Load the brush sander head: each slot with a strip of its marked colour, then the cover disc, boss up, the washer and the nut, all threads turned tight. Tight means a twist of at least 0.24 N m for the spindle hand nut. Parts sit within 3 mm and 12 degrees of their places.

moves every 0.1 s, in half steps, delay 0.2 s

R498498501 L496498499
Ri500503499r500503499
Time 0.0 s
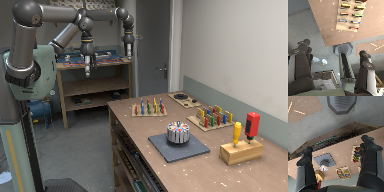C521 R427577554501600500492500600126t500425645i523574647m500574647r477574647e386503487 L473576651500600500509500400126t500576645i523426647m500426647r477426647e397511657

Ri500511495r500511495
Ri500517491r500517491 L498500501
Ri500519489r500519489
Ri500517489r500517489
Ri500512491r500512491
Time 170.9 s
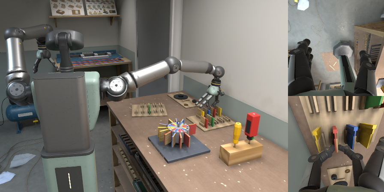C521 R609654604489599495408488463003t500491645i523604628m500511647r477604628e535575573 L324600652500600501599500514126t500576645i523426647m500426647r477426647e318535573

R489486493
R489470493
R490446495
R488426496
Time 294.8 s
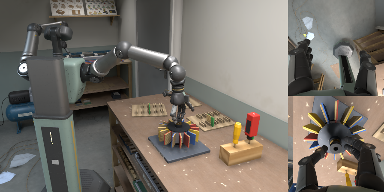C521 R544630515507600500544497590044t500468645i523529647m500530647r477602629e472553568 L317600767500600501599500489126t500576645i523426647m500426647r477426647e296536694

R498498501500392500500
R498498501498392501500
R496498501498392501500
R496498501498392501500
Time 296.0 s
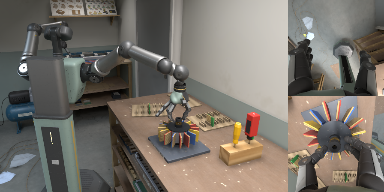C521 R542630517499600500410499456044t500468645i523529647m500530647r477602629e475553572 L317600767500600501599500489126t500576645i523426647m500426647r477426647e295536694

R495498497502464499500
hold
hold
hold
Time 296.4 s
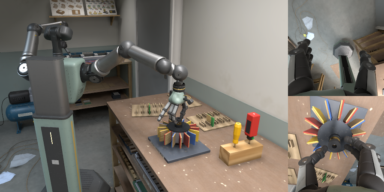C521 R542630517500600500422500437044t500468645i523529647m500530647r477602629e475553572 L317600767500600501599500489126t500576645i523426647m500426647r477426647e295536694

hold
hold
R499500498
hold
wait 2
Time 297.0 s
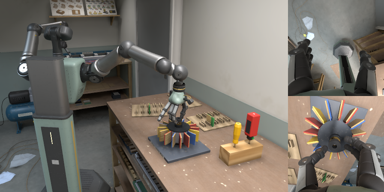C521 R542630517500600500422500437044t500468645i523529647m500530647r477602629e475553572 L317600767500600501599500489126t500576645i523426647m500426647r477426647e296536694

Rt500503500i500497500m500496500
Rt500507500i500493500m500493500
Rt500510500i500490500m500490500
Rt500510500i500495500m500494500
Rt500505500i500495500m500494500
Rt500502499i500499499m500498499
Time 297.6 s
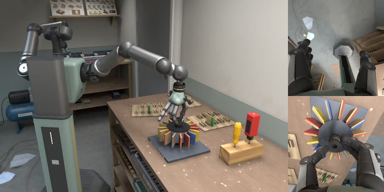C521 R542630517500600500422500437029t500475645i523522647m500522647r477602629e475553572 L317600767500600501599500489126t500576645i523426647m500426647r477426647e296536694

Rt500507497i500494498m500494498r500496504
Rt500514495i500491497m500490496r500494505
R497500497500510500500t500517493i500489496m500488495r500494505
R497498497500530500500t500517493m500488496r500494505
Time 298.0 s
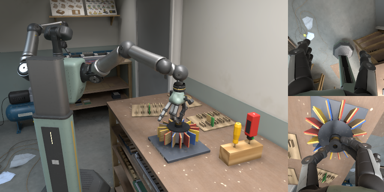C521 R542630517500600500422500437025t500477645i523517645m500520646r477600631e475553572 L317600767500600501599500489126t500576645i523426647m500426647r477426647e295536694

R499498498500554500500t500518493i500491497m500487496r500494505
R499498498498578501500r500493505
R499498498498596501500m500486496
R501498497500604500500m500487496
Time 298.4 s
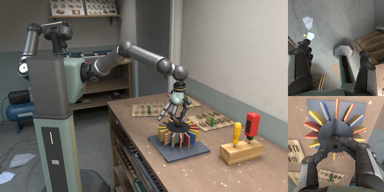C521 R543630517500600500405500470024t500478644i523515645m500519646r477593637e475552572 L317600767500600501599500489126t500576645i523426647m500426647r477426647e295536694

R501498496500608500500t500517494r500495503
R501498496501606502500r500494503
R498498494499610503500
R498498494499610503500t500516494i500493498m500488496r500495502
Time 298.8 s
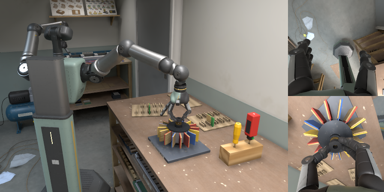C521 R544630517500600500410500544024t500478644i523515645m500519646r477587641e475552572 L317600767500600501599500489126t500576645i523426647m500426647r477426647e295536694

R497498492500608500500r500495502
R496498493500608500500t500516495r500495503
R496498493501610502500
R493498492501608502500
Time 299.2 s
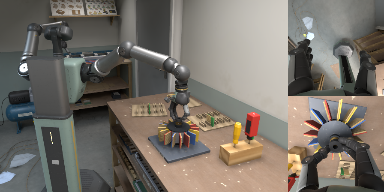C521 R545630516501600500469500595024t500478644i523515645m500519646r477580644e475554571 L317600767500600501599500489126t500576645i523426647m500426647r477426647e295536694

R492498494501610502500
R492498494501610502500t500514495m500488496
R492500496501610502500t500513495i500494497r500501499
R491500497501608502500t500512496i500494498m500488496
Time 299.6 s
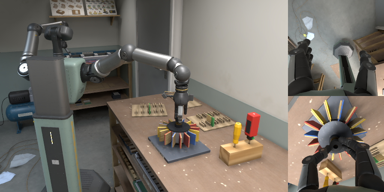C521 R545630515501600500546500589024t500479644i523516645m500520646r477578645e478559570 L317600767500600501599500489126t500576645i523426647m500426647r477426647e295536694

R491498499501606502500r500500499
R491500499501602502500t500511496r500499500
R492500501501590502500m500488496
R494500500501572502500
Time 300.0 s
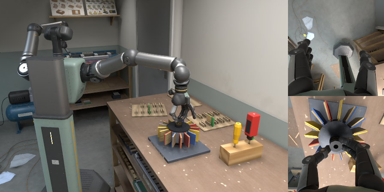C521 R544630514501600500595499530024t500479644i523516645m500520646r477578645e483566570 L317600767500600501599500489126t500576645i523426647m500426647r477426647e295536694

R494500502501550502500e507510502
R496500501501524502500t500509497i500495498m500490497
Rt500510497i500494498m500489497
Rt500511497i500493498
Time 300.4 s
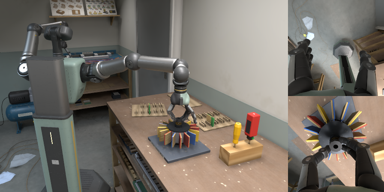C521 R543630514500600499600500494024t500479644i523516645m500520646r477578645e484569571 L317600767500600501599500489126t500576645i523426647m500426647r477426647e295536695

Rt500511496
Rt500506498i500496499m500494498
Rt500501500i500499500m500499500
Rt500499500i500501500m500501500
hold
Rt500499500i500501500m500501500
Rt500499500i500502500m500501500
Rt500496500i500505500m500504500
Rt500491500i500511501m500508500r500512494
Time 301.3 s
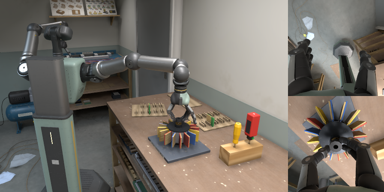C521 R543630514500600500600500493029t500476645i523517646m500523647r477578645e484569571 L317600767500600501599500489126t500576645i523426647m500426647r477426647e295536695

R497498499t500491500r500514492
Rt500495500m500504500r500516490
Ri500504500r500513491
Rr500510493
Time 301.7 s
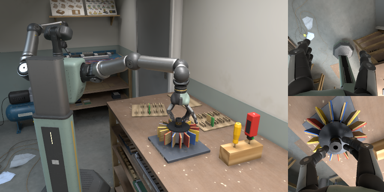C521 R543630514500600500600500493044t500469645i523527646m500530647r477590638e485569571 L317600767500600501599500489126t500576645i523426647m500426647r477426647e295536694

R497498499499490498500r500507495
R498498501499470498500r500505496
R500498500500444500500
R500498500502420499500
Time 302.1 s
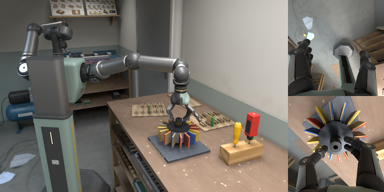C521 R543630514500600499600500499044t500468645i523529646m500530647r477600631e484568571 L317600767500600501599500489126t500576645i523426647m500426647r477426647e295536694

R500498500502404499500
R501498502499396498500
R501498502499392498500
R499498503501390497500
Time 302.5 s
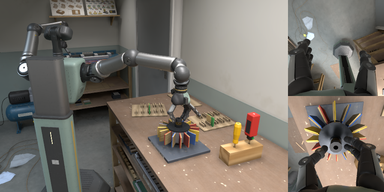C521 R544630515500600500576500565044t500468645i523529646m500530647r477602629e480561570 L317600767500600501599500489126t500576645i523426647m500426647r477426647e295536694

R497498503501392497500
R497498503501390497500
R497498503499390498500
R495498504499390498500
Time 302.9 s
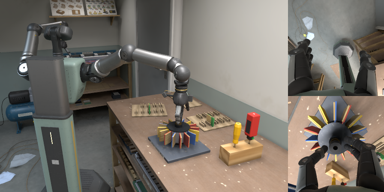C521 R544630516500600500504500600044t500468645i523529646m500530647r477602629e477555571 L317600767500600501599500489126t500576645i523426647m500426647r477426647e295536694

R494498502501390497500
R494498502502392499500
R492498501502392499500
R494498500501390497500
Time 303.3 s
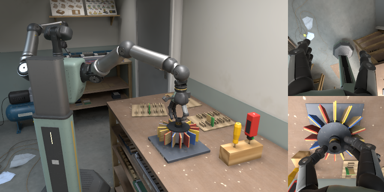C521 R543630517500600500429500571044t500468645i523529646m500530647r477602629e475552572 L317600767500600501599500489126t500576645i523426647m500426647r477426647e295536694

R493498498501392497500
R491498499499392498500
R492500496499390498500
R492500496502390499500
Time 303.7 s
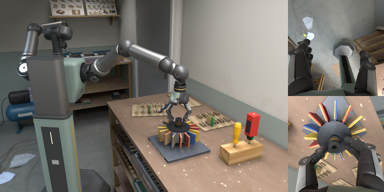C521 R543630517500600500400500507044t500468645i523529646m500530647r477602629e475551573 L317600767500600501599500489126t500576645i523426647m500426647r477426647e295536694

R494498496502390499500
R494498494501396497500
R494498494501408497500
R496498495502428499500
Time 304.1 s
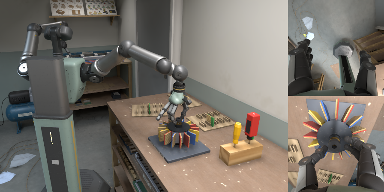C521 R542630516500600500434500425044t500468645i523529646m500530647r477602629e475552572 L317600767500600501599500489126t500576645i523426647m500426647r477426647e295536694

R497498497500452500500
R497500497500478500500
R497498497500494500500
hold
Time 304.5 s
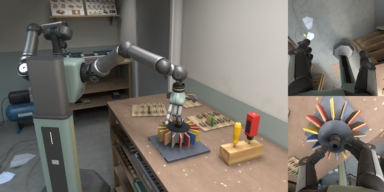C521 R541630516500600500467500406044t500468645i523529646m500530647r477602629e475552572 L317600767500600501599500489126t500576645i523426647m500426647r477426647e295536694

R497498499
Rt500503500i500497500m500496500
Rt500507500i500494500m500493500
Rt500510500i500491500m500490500
Rt500505500i500494500m500495500
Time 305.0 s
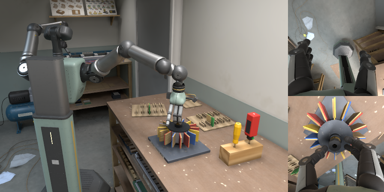C521 R541630516500600500467500406041t500469645i523528646m500528647r477602629e475552572 L317600767500600501599500489126t500576645i523426647m500426647r477426647e295536694

Rt500505500i500496500m500494500
Rt500501500i500499500m500499500
Rt500506498i500497499m500496498r500499501
Rt500513496i500492498m500492497r500495504
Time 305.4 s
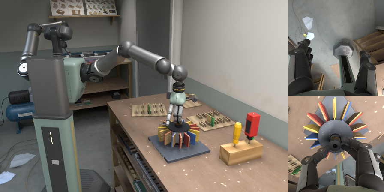C521 R541630516500600500467500406027t500476645i523521646m500520647r477602629e475552572 L317600767500600501599500489126t500576645i523426647m500426647r477426647e295536694

Rt500512496i500493498r500494505
Rt500509497i500496499m500494498r500494505
R497498497500510500500t500510497m500493498r500494505
R497498499500532500500i500496499m500492498r500494505
R499498498500558500500t500512495i500495498m500490497r500493505
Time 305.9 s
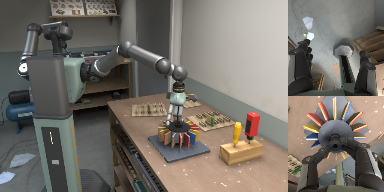C521 R541630516500600500465500406024t500478645i523517645m500519646r477596635e475552572 L317600767500600501599500489126t500576645i523426647m500426647r477426647e295536694

R500498500500582500500t500514495
R500498500500598500500t500515495i500494498m500489497
R502498499498606501500i500495498r500496502
R502498499498610501500r500496502
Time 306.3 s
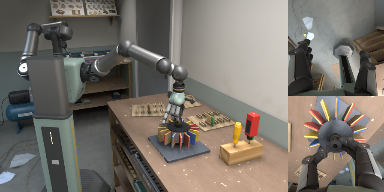C521 R542630517500600500427500432024t500478644i523516645m500519646r477589640e474551572 L317601767500600501599500489126t500576645i523426647m500426647r477426647e295536694

R501498497500614500500r500496502
R501498496501614502500t500514495m500490496r500495502
R500498494501614502500
R500498494499614503500t500514495i500496499m500491497r500495502
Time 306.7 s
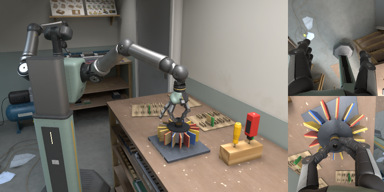C521 R543630518501600500400501506023t500477645i523516645m500518646r477585642e474551572 L317600767500600501599500489126t500576645i523426647m500426647r477426647e295536694

R497498492499614503500r500495502
R497498492501614502500
R495498491501616502500
R493498492501612502500
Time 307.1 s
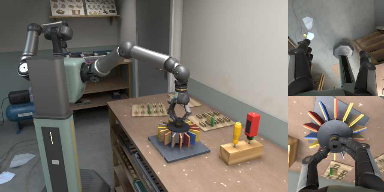C521 R545631517500600500446500584024t500477645i523516645m500519646r477578645e476555571 L317600767500600501599500489126t500576645i523426647m500426647r477426647e295536694

R491498492499614503500
R491498492501614502500t500513495e528544503
R490498495501614502500
R490498495501616502500t500512496m500489496
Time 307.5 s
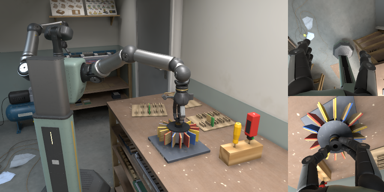C521 R545631515501600500525500597024t500478644i523516645m500519646r477577645e480562570 L317600767500600501599500489126t500576645i523426647m500426647r477426647e295536694

R489498497501616502500t500512496i500495498e523538505
R489498499501612502500e511520503
R489498499501606502500e504508501
R490498501501594502500e502504499
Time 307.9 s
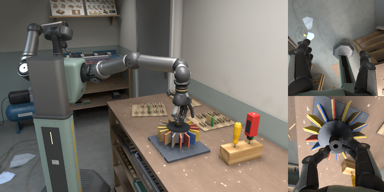C521 R544631514501600500588500547024t500479644i523517645m500520646r477577645e484569571 L317600767500600501599500489126t500576645i523426647m500426647r477426647e295536694

R492498503501578502500t500512496i500493498m500487496e503502501
R495498504501552502500
R497498503500524500500e501500502
hold
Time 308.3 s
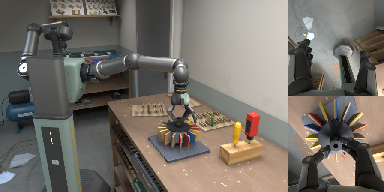C521 R543631513500600500600500492024t500479644i523517645m500520646r477577645e484569570 L317600767500600501599500489126t500576645i523426647m500426647r477426647e295536695

hold
hold
Rt500506498i500497499m500493498
Rt500501500i500499500m500499500
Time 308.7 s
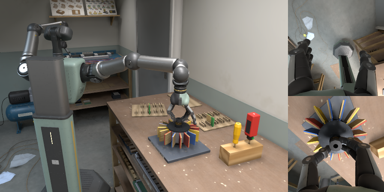C521 R543630513501600499599499489027t500477645i523518646m500521647r477577645e484569570 L317600767500600501599500489126t500576645i523426647m500426647r477426647e296536694

Rt500499500i500501500m500501500
hold
Rt500499500i500501500m500501500
Ri500501500m500501500
Rt500496500i500505500m500504500r500502499
Rt500491500i500510501m500509500r500512494
Rt500490500i500510501m500507500r500514492
Rt500494500r500517490
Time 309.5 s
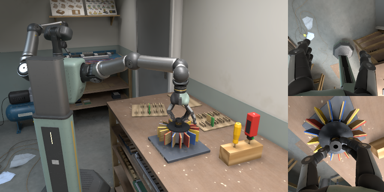C521 R543630514500600499599500490032t500474645i523520646m500524647r477578645e484569571 L317600767500600501599500489126t500576645i523426647m500426647r477426647e296536694

Rt500499500r500512492
Ri500502500r500509494
R497498499502490499500r500507494
R497498499502470499500r500505496
